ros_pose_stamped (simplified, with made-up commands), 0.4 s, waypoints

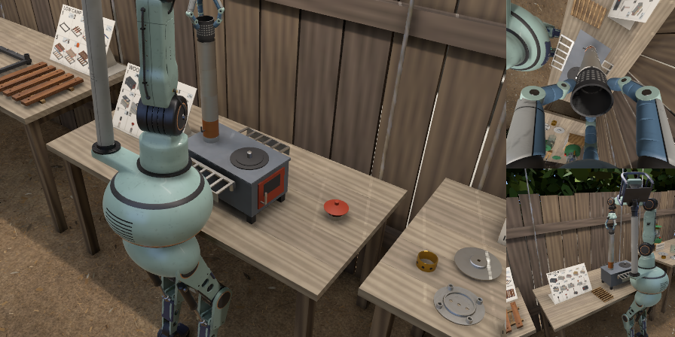R 322 127 1304, 1 -1 -100, 100 -9 1, 54, tips 0 -33 146, 31 18 146, -31 18 146. Base. Camera -899 -1005 1902, 65 49 -58, 61 -79 0
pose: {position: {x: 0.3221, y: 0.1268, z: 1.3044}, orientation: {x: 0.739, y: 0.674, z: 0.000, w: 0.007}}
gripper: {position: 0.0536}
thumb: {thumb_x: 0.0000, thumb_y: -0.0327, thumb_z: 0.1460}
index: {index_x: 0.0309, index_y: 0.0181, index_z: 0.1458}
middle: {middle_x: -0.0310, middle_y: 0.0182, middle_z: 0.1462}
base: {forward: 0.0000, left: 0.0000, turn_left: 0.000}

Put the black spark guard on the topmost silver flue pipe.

pose: {position: {x: 0.3222, y: 0.1269, z: 1.2947}, orientation: {x: 0.739, y: 0.674, z: 0.000, w: 0.007}}
gripper: {position: 0.0386}
thumb: {thumb_x: 0.0000, thumb_y: -0.0096, thumb_z: 0.1374}
index: {index_x: 0.0017, index_y: 0.0015, index_z: 0.1322}
middle: {middle_x: -0.0016, middle_y: 0.0007, middle_z: 0.1326}
